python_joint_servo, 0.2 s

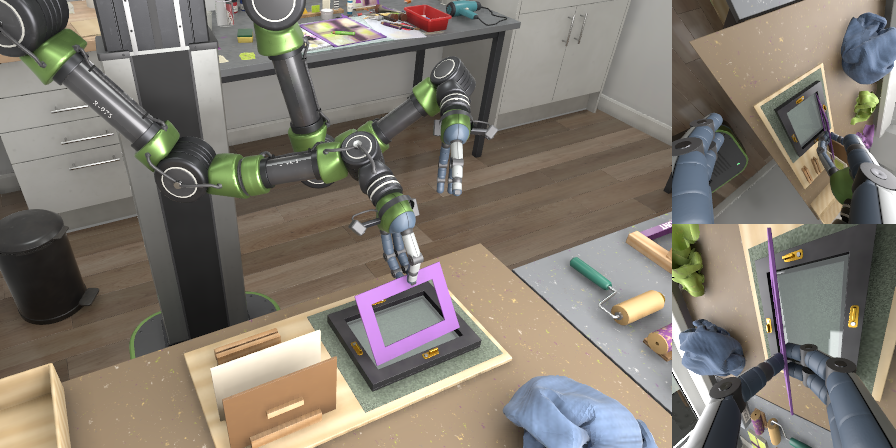R joints -64 34 70 -61 -66 -114, 510 331 137, 50 9 -86, -86 -6 -51, 0, tips 0 -6 145, 12 8 147, -12 8 146. L joints 70 6 124 79 -106 128, 365 491 204, 48 -22 -85, 77 -36 53, 126, tips 0 75 145, 12 -74 147, -12 -74 147. Torso joints 550. Base. Camera 1157 -65 809, -75 29 -60, 35 94 1
right.servo_j([-1.118, 0.599, 1.229, -1.057, -1.149, -1.989])
right.gripper.move(0.000)
right.move_thumb(0.000, -0.006, 0.145)
right.move_index(0.012, 0.008, 0.147)
right.move_middle(-0.012, 0.008, 0.146)
left.servo_j([1.228, 0.111, 2.171, 1.383, -1.843, 2.238])
left.gripper.move(0.126)
left.move_thumb(0.000, 0.075, 0.145)
left.move_index(0.012, -0.074, 0.147)
left.move_middle(-0.012, -0.074, 0.147)
torso.move(0.550)
base.move(0.000, 0.000, 0.000)

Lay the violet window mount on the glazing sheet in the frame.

right.servo_j([-1.124, 0.596, 1.202, -1.102, -1.140, -1.953])
right.move_thumb(0.000, 0.019, 0.130)
right.move_index(0.012, -0.014, 0.135)
right.move_middle(-0.012, -0.012, 0.136)
